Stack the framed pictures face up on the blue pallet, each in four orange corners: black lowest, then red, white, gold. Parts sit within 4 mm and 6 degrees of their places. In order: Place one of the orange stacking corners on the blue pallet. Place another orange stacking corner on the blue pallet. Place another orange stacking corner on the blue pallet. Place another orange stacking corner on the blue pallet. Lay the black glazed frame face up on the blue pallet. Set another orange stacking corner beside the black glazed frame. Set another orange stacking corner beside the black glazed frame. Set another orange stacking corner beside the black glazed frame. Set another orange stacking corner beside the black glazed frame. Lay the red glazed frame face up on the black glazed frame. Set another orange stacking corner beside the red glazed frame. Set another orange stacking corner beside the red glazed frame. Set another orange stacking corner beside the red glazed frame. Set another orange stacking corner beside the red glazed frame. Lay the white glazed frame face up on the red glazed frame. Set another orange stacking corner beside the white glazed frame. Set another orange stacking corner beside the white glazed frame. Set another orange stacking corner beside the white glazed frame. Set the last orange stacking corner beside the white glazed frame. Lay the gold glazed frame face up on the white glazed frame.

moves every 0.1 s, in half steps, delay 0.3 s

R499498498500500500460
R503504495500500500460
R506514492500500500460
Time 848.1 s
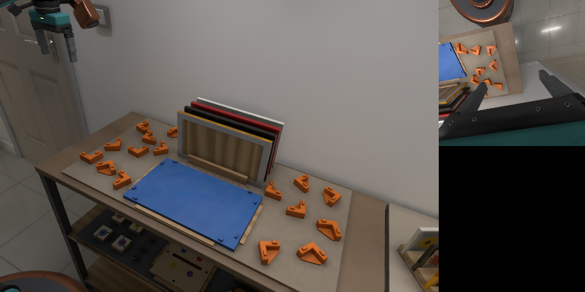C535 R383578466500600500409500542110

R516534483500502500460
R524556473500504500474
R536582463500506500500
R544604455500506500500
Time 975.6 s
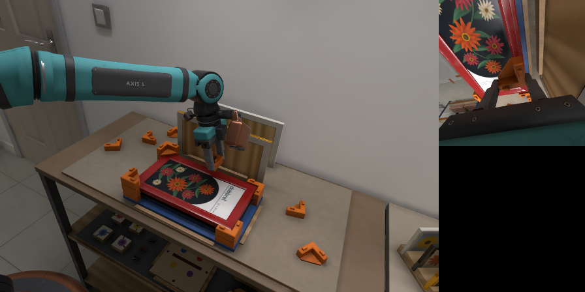C535 R514631410522596484546504589052

R592518471503500495500
R561522481
R531522492
R512518497
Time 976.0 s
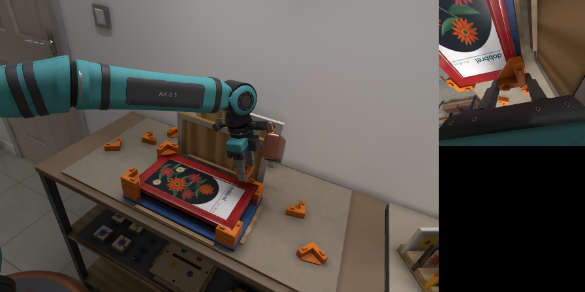C535 R536633403525596486545501589052

hold
hold
hold
hold
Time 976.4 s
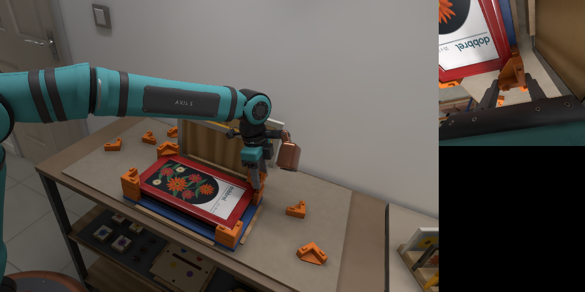C535 R544637401526596487545500589052

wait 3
R496496499
hold
hold
R498500501
R498504501
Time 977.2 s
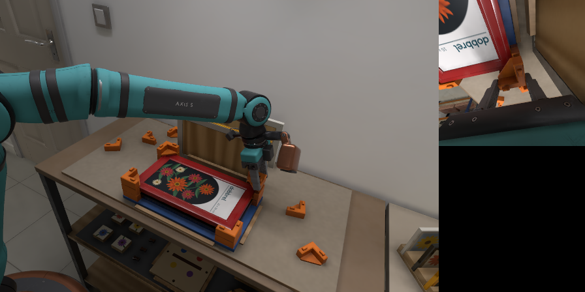C535 R544638401526596487545500589052

R498512499
R498516499
R498514499
R498510499
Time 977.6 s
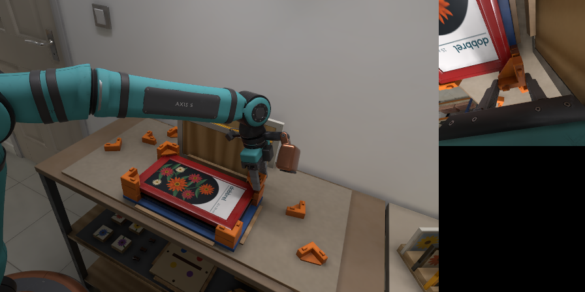C535 R544639401526596487545500589052

hold
R498500499
hold
hold
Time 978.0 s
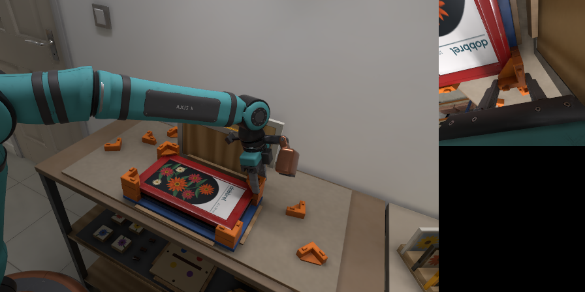C535 R544641401526596487545500589052

R498498501500500500515
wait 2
R498496499
R498492499
R498484499
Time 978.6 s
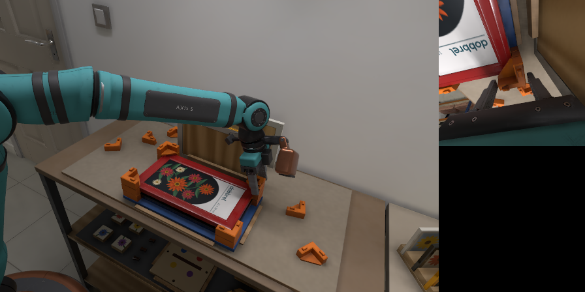C535 R544641401526596487545500589067

R501472498
R507456494501498502500
R521448486502494508500
R541452476506488515500
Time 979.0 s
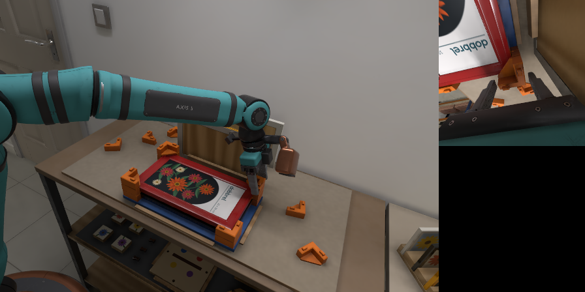C535 R544640401526596487545500589067

R566472468509482525500
R587502462512478530500
R597530461513476532468
R596554464512476530500
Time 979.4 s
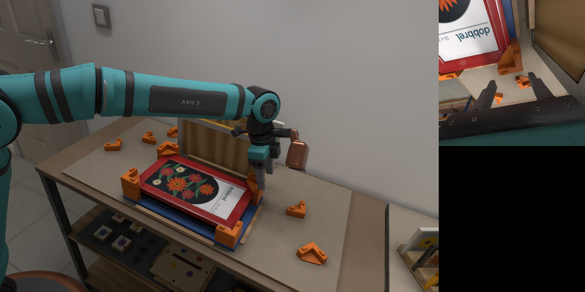C535 R550633398520597490540501591067

R582562474510480522500
R561562481506486515500
R539550490504492507500
R517534495
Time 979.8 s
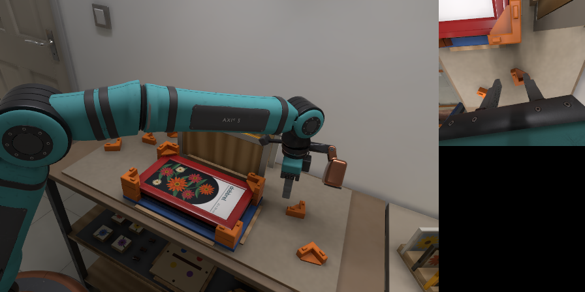C535 R564638393505600498529501596037

R506518498
hold
hold
hold
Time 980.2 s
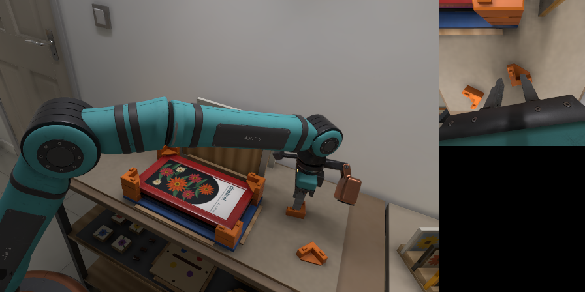C535 R571647391500600500524500597035

hold
R498506499
R498516499500498500500
R498534499
R499544498
R498542499
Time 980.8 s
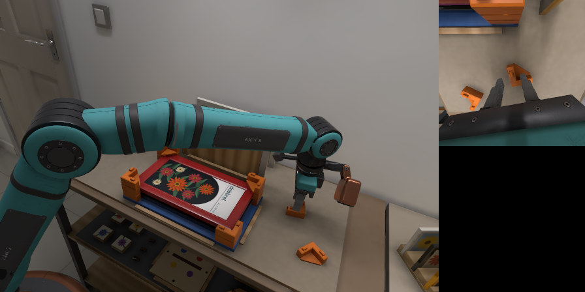C535 R571648391500600500524500597035

R499530498
hold
R498504499
hold
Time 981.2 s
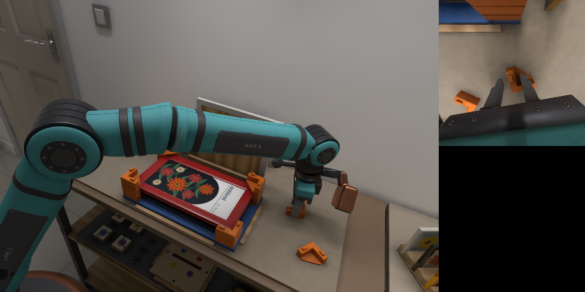C535 R571655391500600500523500597035

R498496501500500500464
R498496501
hold
hold
